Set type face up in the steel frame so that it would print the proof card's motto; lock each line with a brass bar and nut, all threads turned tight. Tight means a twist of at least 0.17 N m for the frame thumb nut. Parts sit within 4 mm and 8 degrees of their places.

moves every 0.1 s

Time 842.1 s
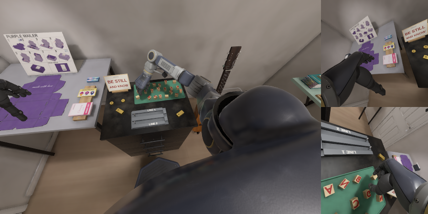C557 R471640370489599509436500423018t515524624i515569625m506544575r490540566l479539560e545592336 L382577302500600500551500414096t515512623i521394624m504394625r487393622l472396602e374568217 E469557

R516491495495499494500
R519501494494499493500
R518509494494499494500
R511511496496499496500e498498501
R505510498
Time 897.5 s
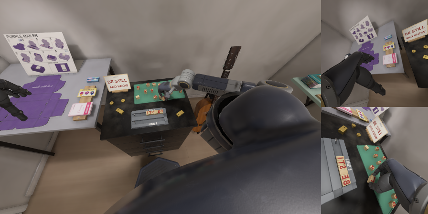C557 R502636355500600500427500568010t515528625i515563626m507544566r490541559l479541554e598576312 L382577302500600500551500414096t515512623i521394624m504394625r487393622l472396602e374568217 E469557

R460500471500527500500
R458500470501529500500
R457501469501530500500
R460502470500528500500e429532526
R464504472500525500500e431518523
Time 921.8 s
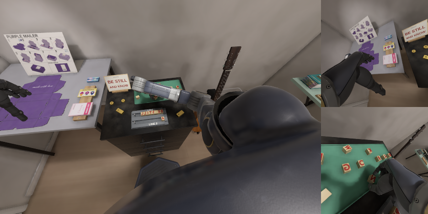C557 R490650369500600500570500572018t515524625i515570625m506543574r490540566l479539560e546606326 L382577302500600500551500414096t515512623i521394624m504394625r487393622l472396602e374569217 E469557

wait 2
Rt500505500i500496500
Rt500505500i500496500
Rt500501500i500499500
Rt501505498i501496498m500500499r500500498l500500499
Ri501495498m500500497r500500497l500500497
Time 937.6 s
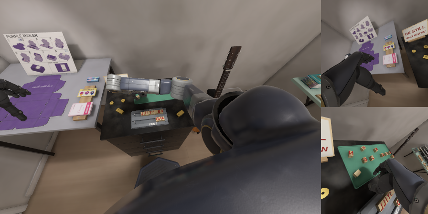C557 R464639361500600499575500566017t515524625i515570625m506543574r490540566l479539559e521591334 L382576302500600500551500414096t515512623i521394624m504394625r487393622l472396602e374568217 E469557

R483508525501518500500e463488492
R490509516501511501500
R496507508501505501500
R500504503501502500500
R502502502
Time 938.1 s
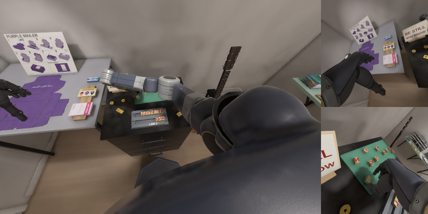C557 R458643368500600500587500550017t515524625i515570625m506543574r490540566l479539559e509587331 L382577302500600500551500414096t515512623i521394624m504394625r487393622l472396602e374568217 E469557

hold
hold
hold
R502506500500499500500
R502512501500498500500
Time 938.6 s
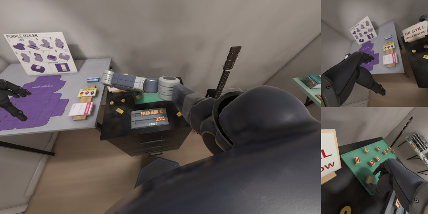C557 R459645369500600500586500551017t515524625i515570625m506543574r490540566l479539559e509588331 L382577302500600500551500414096t515512623i521394624m504394625r487393622l472396602e374568217 E469557

R502514500
R502512499
R501506499
R501501500
hold
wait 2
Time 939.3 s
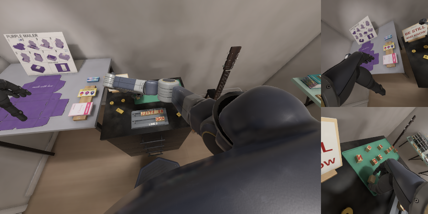C557 R459650369500600500586500552017t515524625i515570625m506543574r490540566l479539559e508590330 L382577302500600500551500414096t515512623i521394624m504394625r487393622l472396602e374568217 E469557

hold
Rt500506499i500496500
hold
Rt500506500i500496500
Ri500496500
Rt500498500i500499500
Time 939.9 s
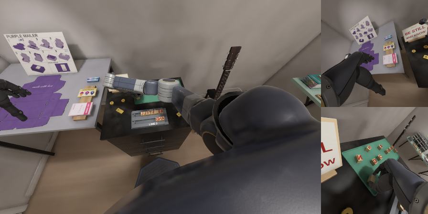C557 R459650369500600500586500552010t515530625i515566626m506543574r490540566l479539559e508590330 L382577302500600500551500414096t515512623i521394624m504394625r487393622l472396602e374568217 E469557

Rt500503499i500496499m500500499r500500499
Rt501505498i501495498m500500497r500500497l500501498
Rt501507499i501495499l501500497
R501494499m500500497r500500497
R501485499t500505499m500500497r500500497l500500498
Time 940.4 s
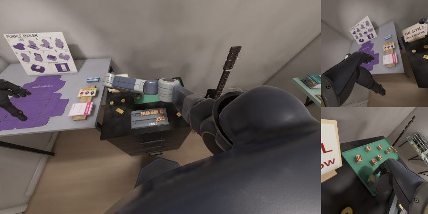C557 R459648369500600500586500551009t515530624i515566625m507543571r490540562l479539556e508590330 L382577302500600500551500414096t515512623i521394624m504394625r487393622l472396602e374568217 E469557

R505475494500496501500i500495499m500500497l500501498
R512468485500489501500i500494499m500500497r500501498
R519473475500481500500e536502512
R524486466500475499500i501495499m500501498r499501499l500501499e542506509
R527496460500472499500e546508506
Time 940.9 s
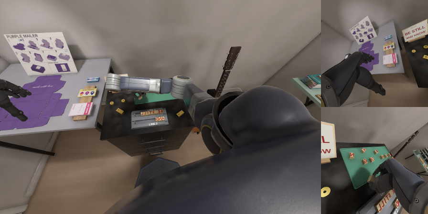C557 R467636357500600501565499576010t515530624i515565625m507544567r490541560l479540554e524591335 L382577302500600500551500414096t515512623i521394624m504394625r487393622l472396602e374568217 E469557

R528499456500469500500e547500507
R529500454499467500500e546484510
R531502453499467499500e545480509
R531503454499468499500e541486503
R528504458499470500500e538489499
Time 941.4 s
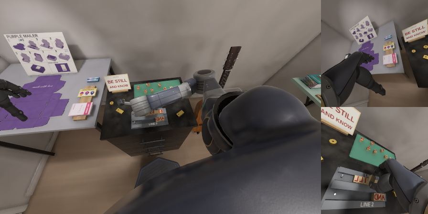C557 R483637333500600501510499599010t515530624i516565625m507544566r490541560l478541554e549585338 L382577302500600500551500414096t515512623i521394624m504394625r487393622l472396602e374569217 E469557

R523505464499474500500e531489498
R516506475499482499500e520491499
R510506486499490500500
R505504494499496500500
R502502497
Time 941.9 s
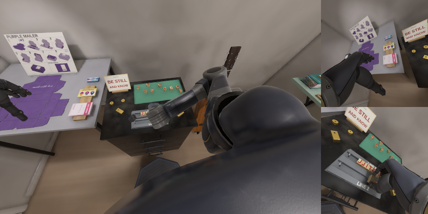C557 R489640323500600500486500599010t515530624i516565625m507544566r490541560l478541554e559582337 L382577302500600500551500414096t515512623i521394624m504394625r487393622l472396602e374568217 E469557

R500501499
R500500500500500500500
R501500499
R501500499
hold
hold
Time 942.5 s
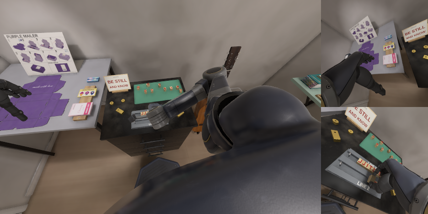C557 R489640323500600499486501599010t515530624i516565625m507544566r490541560l478541554e559582337 L382577302500600500551500414096t515512623i521394624m504394625r487393622l472396602e374568217 E469557

R501506499
R501512499
R501513500
R502512500
R502510500
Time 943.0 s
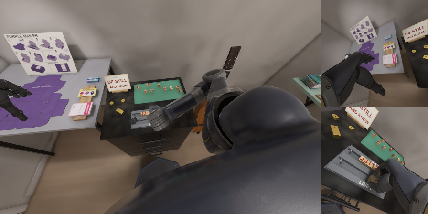C557 R489646323500600499486501599010t515530624i516565625m507544566r490541560l478541554e559584336 L382577302500600500551500414096t515512623i521394624m504394625r487393622l472396602e374568217 E469557

R502507499
R502504499
R502502499e499498501
hold
hold
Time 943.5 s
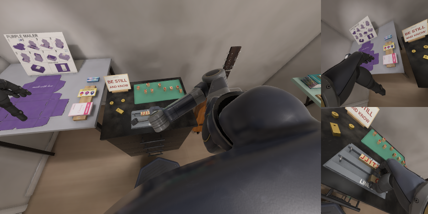C557 R490648323500600500486500599010t515530624i516565625m507544566r490541560l478541554e560584336 L382577302500600500551500414096t515512623i521394624m504394625r487393622l472396602e374568217 E469557

Rt501505499r500501499
hold
Rt501504499i500497499
R501500500t500501500i500499500r500499500
Rt500499500i500501500
Rt499498500i500502500
Rt500497500i500504500
Rt500497500
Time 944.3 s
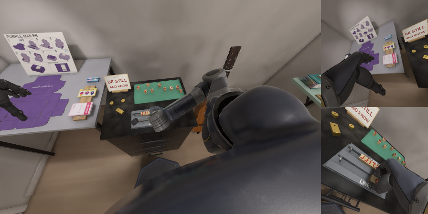C557 R490648323500600499486501599013t515528624i515567625m507544566r490541559l478541554e560584336 L382577302500600500551500414096t515512623i521394624m504394625r487393622l472396602e374568217 E469557

Ri500503500
hold
R501498499i500502500
R501491499
R501482502t500499500i500499500m500500503r500500502l500500502
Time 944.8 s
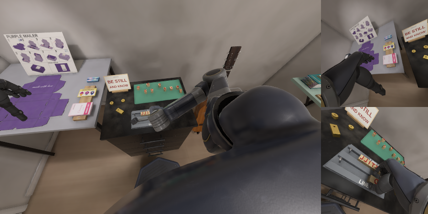C557 R490645323500600499486501599017t515526624i515571625m507544566r490541559l478541554e560584336 L382577302500600500551500414096t515512623i521394624m504394625r487393622l472396602e374568217 E469557

R502476513i500499500m500499505r500499503
R504476527501499500500m500500506r500498503e517476501
R505484540501498500500t500499500m500500505r500499503l500500502e526472499
R506494548500497500500m500500502e527477494
R506499551500497500500m500500502r500500502e524482493
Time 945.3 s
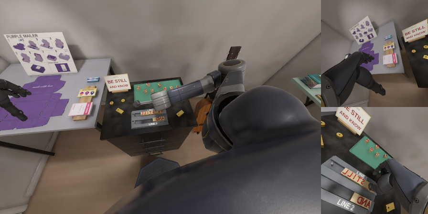C557 R492637343501600500483500599017t515524624i516570625m507544573r490539564l478541557e570572336 L382577302500600500551500414096t515512623i521394624m504394625r487393622l472396602e374568217 E469557

R506500552500497501500r500500502l500500501e518485493
R506501551500497501500r500501502e513487495
R506502551500497500500l501498502e507489498
R506502551501498500500e502493500
R506501551501498500500e500495501
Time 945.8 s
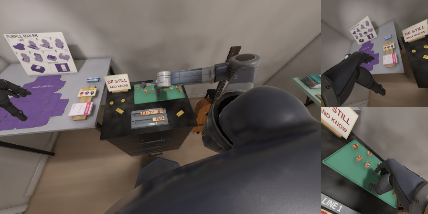C557 R495639372500600500478501597017t515524624i516570625m507544574r490540566l479539559e576565334 L382577302500600500551500414096t515512623i521394624m504394625r487393622l472396602e374568217 E469557

R506502551501497501500e496494503
R506503550501497501500
R506505544500498500500
R504506537500498500500
R503507525
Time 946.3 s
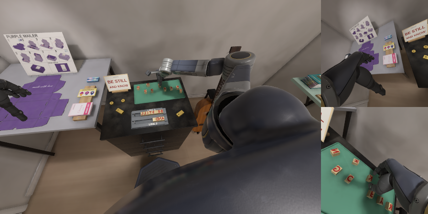C557 R497641396500600499473501596017t515524624i516570625m507544574r490540566l479539559e572565336 L382577302500600500551500414096t515512623i521394624m504394625r487393622l472396602e374568217 E469557

R502507514501499500500
R501505505
R501503500
R500501499
hold
R500500499
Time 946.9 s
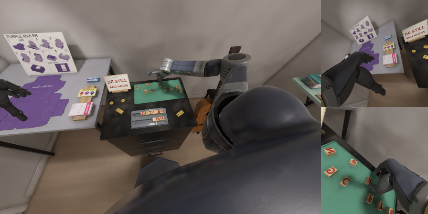C557 R498644399500600500473500596017t515524624i516570625m507544574r490540566l479539559e571567336 L382577302500600500551500414096t515512623i521394624m504394625r487393622l472396602e374568217 E469557

hold
hold
hold
R500505498e497502501
R499511497500499500500e496505501
R500514497e496507501
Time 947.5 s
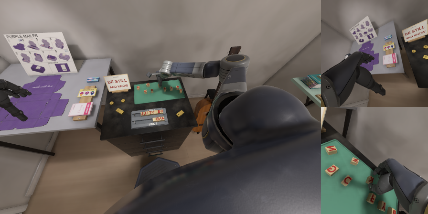C557 R497647398500600500472500596017t515524624i516570625m507544574r490540566l479539559e570568337 L382577302500600500551500414096t515512623i521394624m504394625r487393622l472396602e374568217 E469557

R501512498
R501506499
hold
hold
R500499499t500504500i499496500
Rt500505500
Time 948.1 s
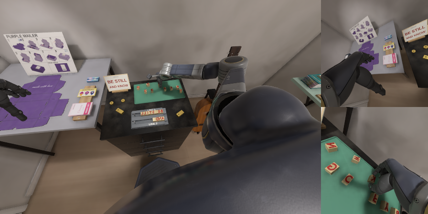C557 R497649398500600500472500596015t515526624i515568625m507544574r490540566l479539559e570569337 L382576302500600500551500414096t515512623i521394624m504394625r487393622l472396602e374568217 E469557

Ri500495500
Rt500504500i501495500
Rt500504500i501495500
Rt500503499i500497499
R501498499t500505498i500495498m500500497r500500497l500501498
R501490499l501500497
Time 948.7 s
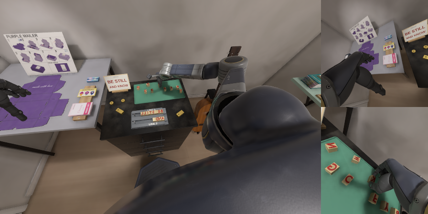C557 R498649398500600500472500596010t515529624i515565625m507544574r490540566l479539559e570569337 L382576302500600500551500414096t515512623i521394624m504394625r487393622l472396602e374568217 E469557

R500481497t501507499i501493499m500500497r500500497
R498472488500501500500m500500497r500500497l500500498
R496469475t501507499m500500497r500500497l500501498e508482498
R494477461500502500500e508487497
R492489452500503500500i501493498m500500497r500501498l500501498e507495497
